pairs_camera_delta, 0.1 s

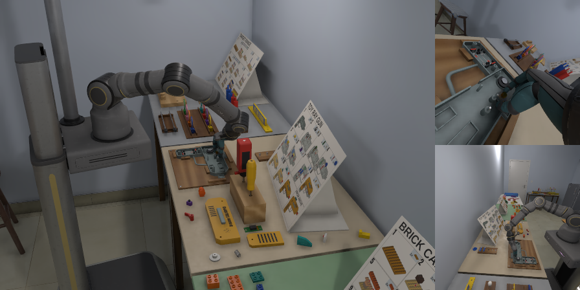R 0 30 1833, -14 87 47, -41 -48 78, 13, tips 12 21 104, 13 58 106, 6 36 58. Base. Camera 901, -1 -89 -46

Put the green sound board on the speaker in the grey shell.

position x=+0 y=-5 z=-3 grip=-1 thumb thumb_x=+0 thumb_y=+0 thumb_z=+0 index index_x=+0 index_y=-1 index_z=+0 middle middle_x=+0 middle_y=+0 middle_z=+3
